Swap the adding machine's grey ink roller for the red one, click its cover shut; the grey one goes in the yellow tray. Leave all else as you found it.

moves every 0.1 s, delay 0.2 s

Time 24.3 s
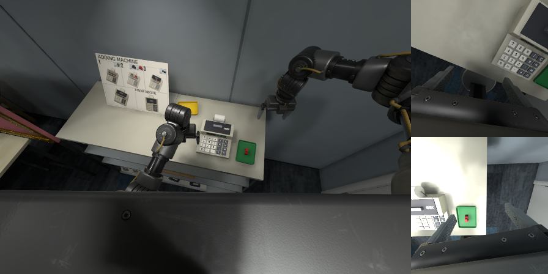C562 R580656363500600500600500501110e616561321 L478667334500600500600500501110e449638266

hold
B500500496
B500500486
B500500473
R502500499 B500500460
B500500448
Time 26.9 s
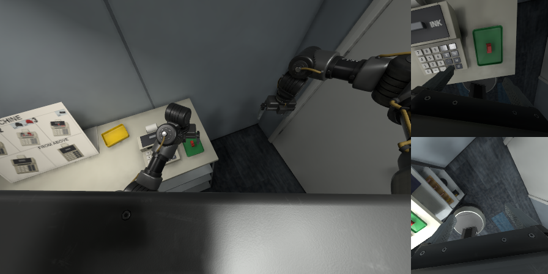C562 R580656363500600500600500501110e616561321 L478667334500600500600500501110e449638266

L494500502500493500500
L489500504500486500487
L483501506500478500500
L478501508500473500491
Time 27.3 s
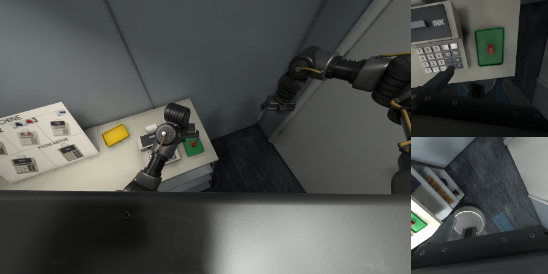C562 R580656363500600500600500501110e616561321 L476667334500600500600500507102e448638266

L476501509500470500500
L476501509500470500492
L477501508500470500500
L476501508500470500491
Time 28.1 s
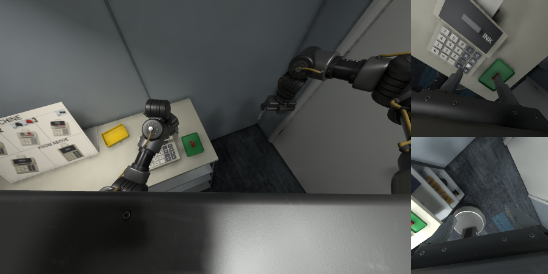C562 R580656363500600500600500501110e616561321 L458668341500600500563500578064e438637270

L476501508500470501500
L477501509500471501491
L477501509500470500500
L476501508501470500492
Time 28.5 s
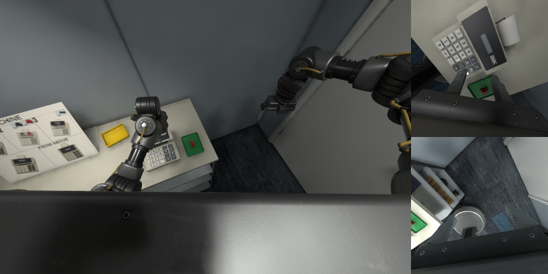C562 R580656363500600500600500501110e616561321 L448668344500600500524500597048e433636272

L476501508501470500500
L477501508500471501496
L482500507500477500500
L487500505500483500500
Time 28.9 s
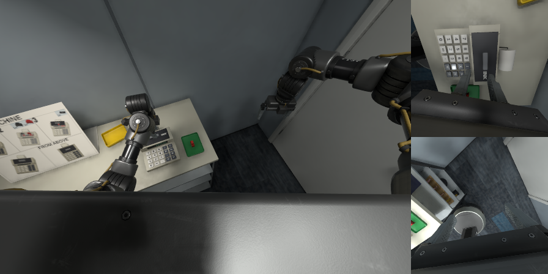C562 R580656363500600500600500501110e616561321 L438669347500600500481500598034e428635275

L493500503500491500500
hold
hold
hold
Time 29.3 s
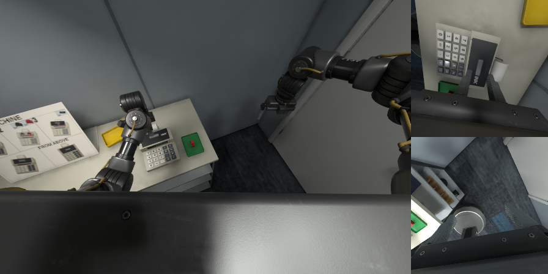C562 R580656363500600500600500501110e616561321 L433669349500600500461500592034e426634277

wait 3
L501509499
L501519499
L501526499
L501527499500500501484
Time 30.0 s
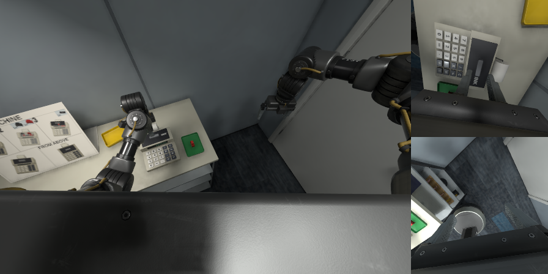C562 R580656363500600500600500501110e616561321 L434671349500600500461500592034e426634277

L501524499
L500517500
L500510500
hold
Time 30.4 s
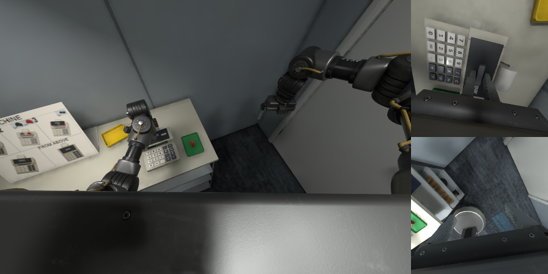C562 R580656363500600500600500501110e616561321 L434682349499600500461500592018e431635275

hold
L500499500500499500482
hold
hold
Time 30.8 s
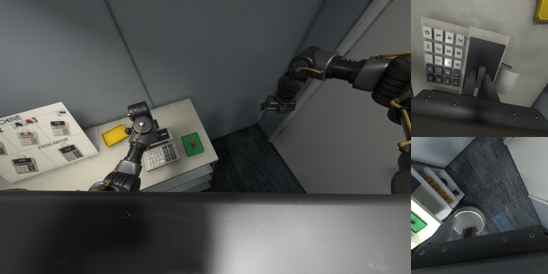C562 R580656363500600500600500501110e616561321 L434683349499600500461500592018e432636274

hold
hold
L500495499
L500491499
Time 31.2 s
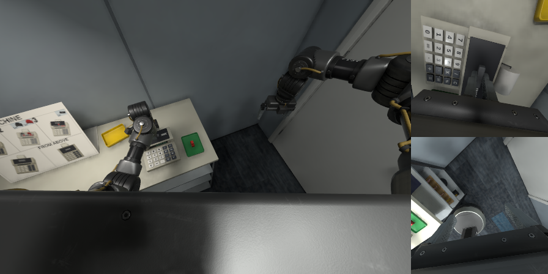C562 R580656363500600500600500501110e616561321 L434683349499600500460500592013e432636274

L500490500
L500491500
L500494500
hold
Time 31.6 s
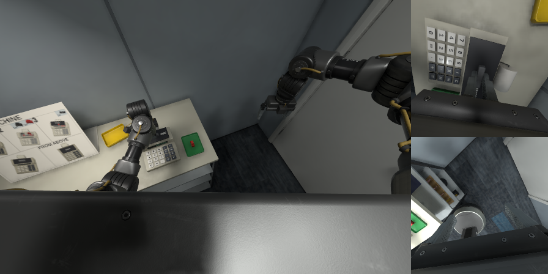C562 R580656363500600500600500501110e616561321 L434680349499600500460500592013e431635275

L500499500
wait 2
L501487502
L504475505501502500500
L513471517500508500500
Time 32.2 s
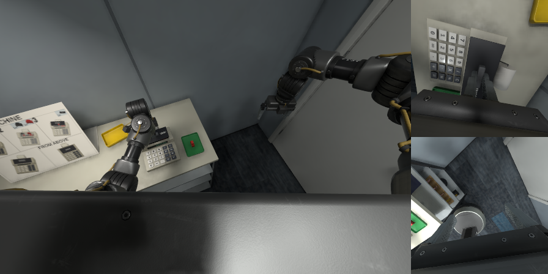C562 R580656363500600500600500501110e616561321 L434679349499600500460500592013e430635275

L524477530499514499500
L532486540500518499500
L535495544500520500500
L535502545500522500500
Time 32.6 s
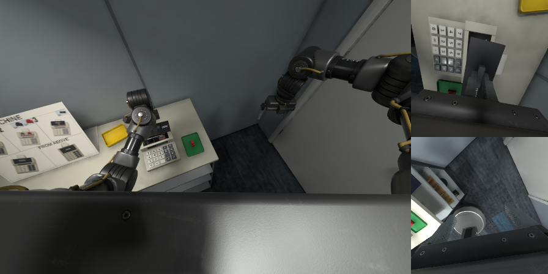C561 R580656363500600500600500501110e616561322 L439669356500600500470500595013e431632283

L533507544501522500500
L527522535501516500500
L520538526501511500500
L511550514
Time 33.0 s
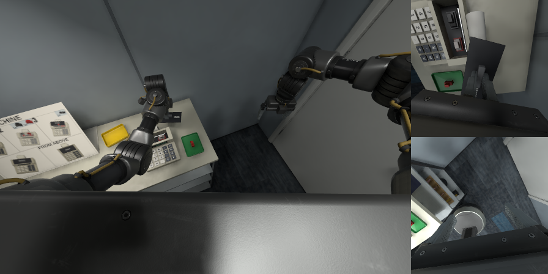C562 R580656363500600500600500501110e616561321 L452669374500600499500501600013e444621299

L505553506
L501545501
L499533499
L499519499
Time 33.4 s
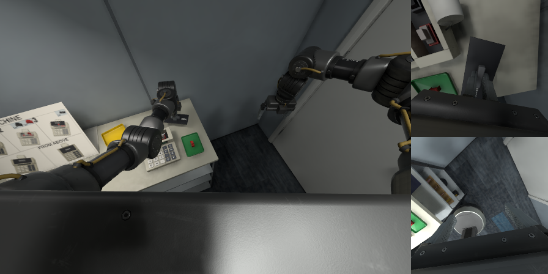C562 R580656363500600500600500501110e616561321 L458687381499600499510501600013e452612308

L500510499501500499521
L500504500
L499502500500500500500
hold
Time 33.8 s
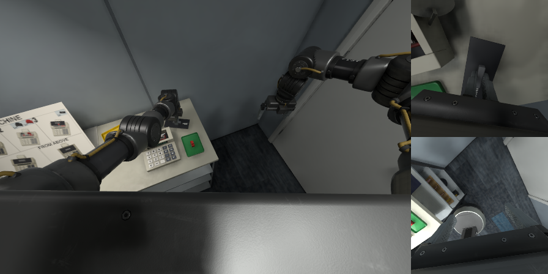C562 R580656363500600500600500501110e616561321 L458697381500600500510500600013e452606313

hold
hold
L500501499
hold
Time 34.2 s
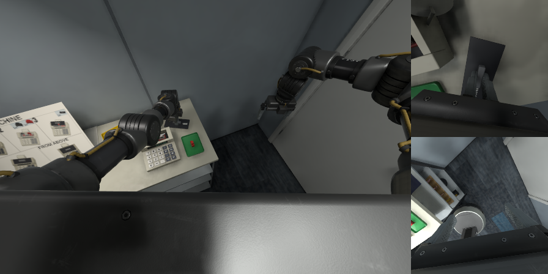C562 R580656363500600500600500501110e616561321 L458697382500600500509500600014e451605314

hold
hold
L499487500
L498474498
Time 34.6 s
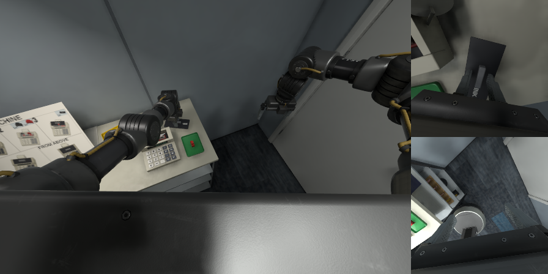C562 R580656363500600500600500501110e616561321 L458698381500600500509500600034e451605314

L494463490500497500500
L489458480500493500495
L482464468500485500500
L476474460500478500492
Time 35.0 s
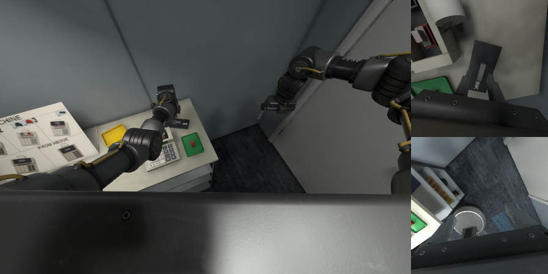C562 R580656363500600500600500501110e616561321 L456686379500600500507500600034e452614305

L473483454499475500500
L473488454499476500500
L478492462499481500500
L484495472499487500500
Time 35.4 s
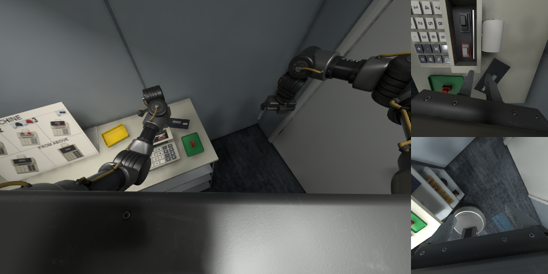C562 R580656363500600500600500501110e616561321 L447676363500600501477499597026e441628290

L492497484499492500500
L496499493499496500497
L499500498499499500497
L499500500499500500497
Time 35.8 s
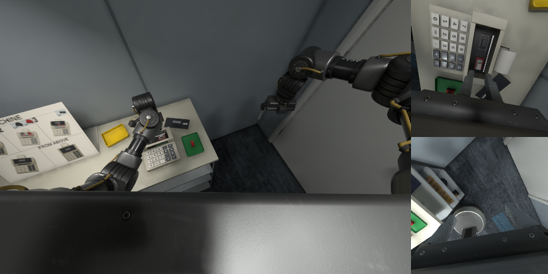C561 R580656363500600500600500501110e616561322 L442674353500600501461499592026e430632281

L500499500500500500497
hold
hold
hold
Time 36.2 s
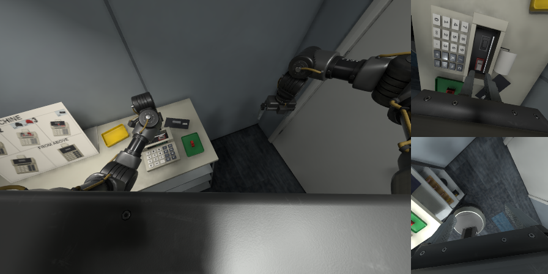C562 R580656363500600500600500501110e616561321 L441674352500600500461500592023e429632281

hold
L500510500
L500520500
L500527499499500500500
L500527500499500500493
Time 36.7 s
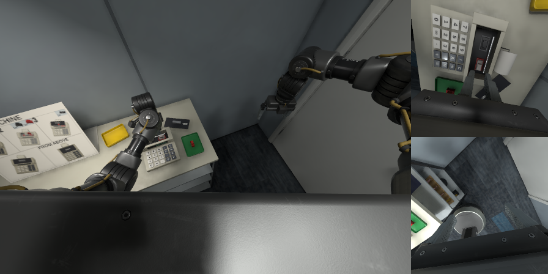C562 R580656363500600500600500501110e616561321 L441675353500600500461500592023e430633281

L500524500500500500500
L501518500
L500510500
hold
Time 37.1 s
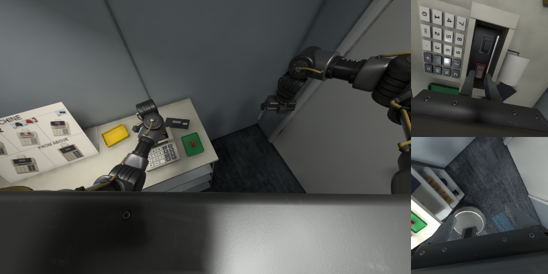C562 R580656363500600500600500501110e616561321 L441686352500600499461501592017e437634279

hold
L500500500500500500484
hold
L500500500
